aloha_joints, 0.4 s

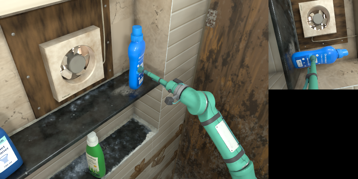R joints -40 -1 -2 55 -4 43 73, 511 409 473, 72 70 3, -2 -2 100, 40. Torso joints 426. Camera -314 456 1009, 78 -2 -62, -3 -100 1
[-0.699, -0.017, -0.030, 0.952, -0.072, 0.742, 1.280, 1.00, 0.426]

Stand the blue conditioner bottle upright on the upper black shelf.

[-0.688, -0.082, -0.018, 1.016, -0.035, 0.734, 1.255, 1.00, 0.426]
